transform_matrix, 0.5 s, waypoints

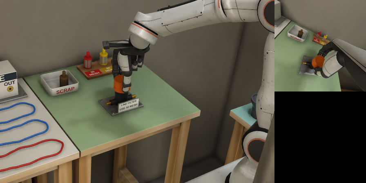R 595 121 97, -1 0 -100, 95 -30 -1, 54, tips 22 28 176, 34 104 178, 9 104 178, -14 57 94, -30 56 85. Camera -466 824 873, 68 -49 -54, -54 -84 8
matrix: 0.300 0.954 -0.008 0.595 0.954 -0.300 -0.001 0.121 -0.003 -0.007 -1.000 0.097; gripper: 0.054; thumb: 0.022 0.028 0.176; index: 0.034 0.104 0.178; middle: 0.009 0.104 0.178; ring: -0.014 0.057 0.094; little: -0.030 0.056 0.085

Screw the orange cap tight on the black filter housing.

matrix: 0.414 0.910 -0.008 0.595 0.910 -0.414 0.000 0.122 -0.003 -0.008 -1.000 0.096; gripper: 0.034; thumb: 0.024 0.056 0.170; index: 0.033 0.089 0.175; middle: 0.008 0.088 0.174; ring: -0.014 0.057 0.090; little: -0.030 0.056 0.081
